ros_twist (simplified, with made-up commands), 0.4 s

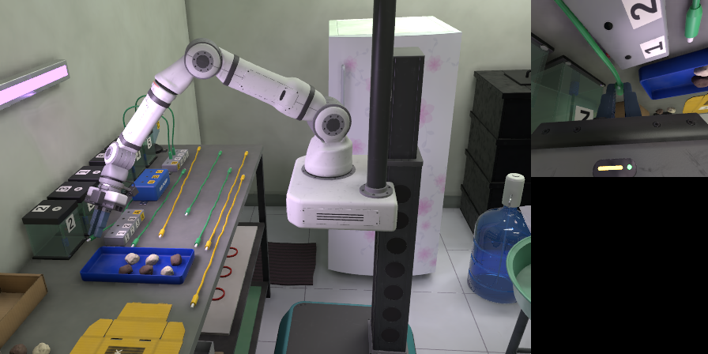R 695 302 854, 21 59 -78, -94 33 -1, 11. Base. Camera 7 1367 1518, 17 -90 -41, -99 -16 -5

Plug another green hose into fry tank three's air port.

twist: {linear: {x: -0.156, y: -0.092, z: 0.149}, angular: {x: -0.36, y: 0.09, z: 0.37}}
gripper: {position: 0.000}
cmd_vel: {linear: {x: 0.000, y: 0.000}, angular: {z: 0.000}}
